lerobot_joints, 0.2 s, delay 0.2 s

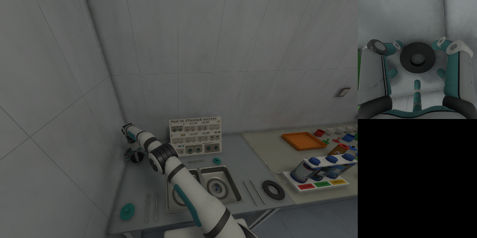R joints -35 69 40 0 71 16, 666 426 896, 0 0 -100, 94 33 0, 104, tips 0 -60 146, 58 -18 146, 35 49 146, -35 48 146, -57 -19 146. Torso joints 684. Base. Camera 31 178 1648, 81 -10 -57, -13 -99 0
{"j1.pos": -34.9, "j2.pos": 68.6, "j3.pos": 40.3, "j4.pos": 0.3, "j5.pos": 71.0, "j6.pos": 15.7, "grip.pos": 66, "thumb_x.pos": 0.0, "thumb_y.pos": -60.3, "thumb_z.pos": 146.4, "index_x.pos": 57.5, "index_y.pos": -18.2, "index_z.pos": 146.0, "middle_x.pos": 35.4, "middle_y.pos": 48.5, "middle_z.pos": 146.3, "ring_x.pos": -35.3, "ring_y.pos": 48.4, "ring_z.pos": 146.4, "little_x.pos": -57.3, "little_y.pos": -18.6, "little_z.pos": 146.5, "t1.pos": 684.4, "forward.pos": 0.0, "left.pos": 0.0, "turn_left.pos": 0.0}

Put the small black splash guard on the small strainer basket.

{"j1.pos": -34.9, "j2.pos": 70.7, "j3.pos": 39.8, "j4.pos": 0.3, "j5.pos": 69.3, "j6.pos": 15.6, "grip.pos": 66, "thumb_x.pos": 0.0, "thumb_y.pos": -60.0, "thumb_z.pos": 146.3, "index_x.pos": 57.9, "index_y.pos": -18.2, "index_z.pos": 146.0, "middle_x.pos": 35.6, "middle_y.pos": 48.8, "middle_z.pos": 146.3, "ring_x.pos": -35.5, "ring_y.pos": 48.5, "ring_z.pos": 146.3, "little_x.pos": -57.9, "little_y.pos": -19.2, "little_z.pos": 146.4, "t1.pos": 684.4, "forward.pos": 0.0, "left.pos": 0.0, "turn_left.pos": 0.0}
